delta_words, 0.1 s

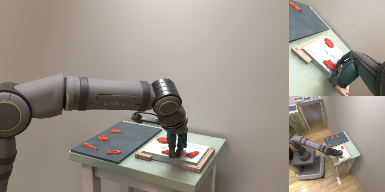R 85 358 721, 0 100 0, 50 0 86, 7, tips 15 25 91, 15 51 92, 6 38 53. Base. Camera 378, 0 26 97, 100 1 0

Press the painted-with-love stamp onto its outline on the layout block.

R right 1 up 1 open 1t500499500i500502500m500500500 B500500500
